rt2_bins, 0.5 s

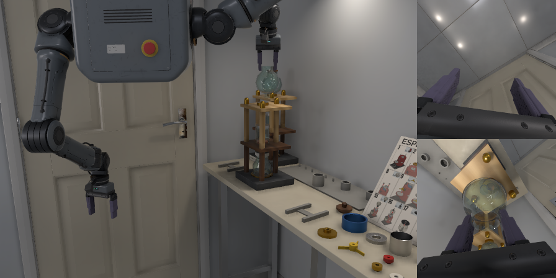R 396 -437 1285, 25 -2 -97, 7 100 0, 49. L 200 215 746, 0 0 -100, 34 94 0, 94. Base. Camera -1199 -258 1357, 97 4 -22, 3 -100 -2

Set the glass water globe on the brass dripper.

0 133 139 121 128 128 126 148 128 128 128 128 128 128 0 128 128 128
